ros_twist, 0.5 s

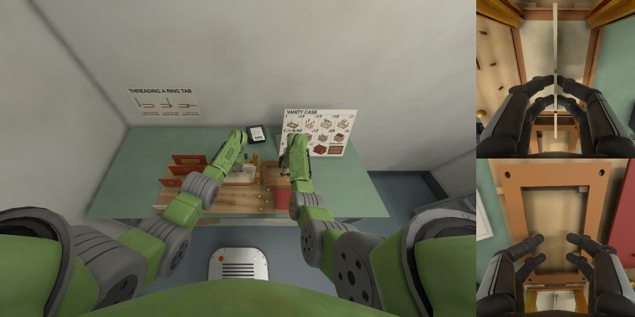R 565 -268 65, -1 0 -100, -100 0 1, 34, tips 18 -25 146, 18 25 147, -18 25 146, -18 -25 146. L 571 0 81, 0 -1 -100, 100 -2 0, 0, tips 18 6 146, 18 -7 146, -18 -6 145, -18 7 145. Base. Head 0 56. Camera 105 -1 872, 56 0 -83, 0 -100 0

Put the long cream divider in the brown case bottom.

right_twist: {linear: {x: 0.000, y: 0.000, z: 0.000}, angular: {x: 0.00, y: 0.00, z: 0.00}}
right_gripper: {position: 0.034}
right_thumb: {thumb_x: 0.000, thumb_y: 0.000, thumb_z: 0.000}
right_index: {index_x: 0.000, index_y: 0.000, index_z: 0.000}
right_middle: {middle_x: 0.000, middle_y: 0.000, middle_z: 0.000}
right_ring: {ring_x: 0.000, ring_y: 0.000, ring_z: 0.000}
left_twist: {linear: {x: 0.000, y: 0.000, z: -0.012}, angular: {x: 0.00, y: 0.00, z: 0.00}}
left_gripper: {position: 0.000}
left_thumb: {thumb_x: 0.000, thumb_y: 0.000, thumb_z: 0.000}
left_index: {index_x: 0.000, index_y: 0.000, index_z: 0.000}
left_middle: {middle_x: 0.000, middle_y: 0.000, middle_z: 0.000}
left_ring: {ring_x: 0.000, ring_y: 0.000, ring_z: 0.000}
cmd_vel: {linear: {x: 0.000, y: 0.000}, angular: {z: 0.000}}
head: {pan: 0.00, tilt: 0.00}
